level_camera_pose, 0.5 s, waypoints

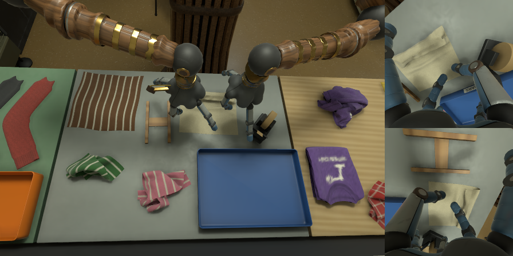R 17 700 372, 1 100 7, 63 -6 78, 24, tips 0 -25 178, 143 0 159, 0 19 179, -144 0 159. L 216 697 382, 0 100 6, 96 -2 29, 22, tips 0 22 179, 139 0 161, 0 -20 179, -144 0 159. Base. Camera 800, 6 93 37, 100 -7 0
R504675343501600507563494578024t500500500i500500500m500500500r500500500 L554674345500600506596498529022t500500500i500500500m500500500r500500500 B500500500

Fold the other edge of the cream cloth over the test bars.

R505676338500600507585496552024m500499500 L553676339500600507595498531023i501500499r498500498
